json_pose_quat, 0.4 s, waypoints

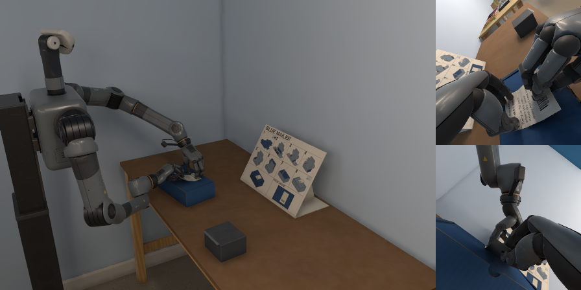R 515 22 902, 82 11 -57, 56 9 82, 0, tips 17 40 123, 24 53 124, 6 53 123, -14 43 57. L 586 30 893, 6 1 -100, -33 94 -1, 35, tips 16 -20 123, 26 -71 124, 6 -72 125, -13 -40 67. Base. Camera -122 -1599 1759, 42 82 -38, 89 -46 -2
{"right": {"position": [0.515, 0.022, 0.902], "rotation": [0.310, 0.576, 0.672, 0.347], "gripper": 0.000, "thumb": [0.017, 0.040, 0.123], "index": [0.024, 0.053, 0.124], "middle": [0.006, 0.053, 0.123], "ring": [-0.014, 0.043, 0.057]}, "left": {"position": [0.586, 0.030, 0.893], "rotation": [0.031, -0.166, 0.986, 0.002], "gripper": 0.035, "thumb": [0.016, -0.020, 0.123], "index": [0.026, -0.071, 0.124], "middle": [0.006, -0.072, 0.125], "ring": [-0.013, -0.040, 0.067]}, "base": [0.000, 0.000, 0.000]}

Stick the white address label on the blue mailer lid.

{"right": {"position": [0.519, 0.023, 0.903], "rotation": [0.253, 0.602, 0.704, 0.278], "thumb": [0.017, 0.039, 0.123], "index": [0.024, 0.054, 0.124], "middle": [0.006, 0.055, 0.124], "ring": [-0.013, 0.043, 0.057]}, "left": {"position": [0.586, 0.032, 0.882], "rotation": [0.030, -0.166, 0.986, 0.003], "thumb": [0.018, -0.021, 0.124], "index": [0.026, -0.075, 0.125], "middle": [0.006, -0.072, 0.124]}}
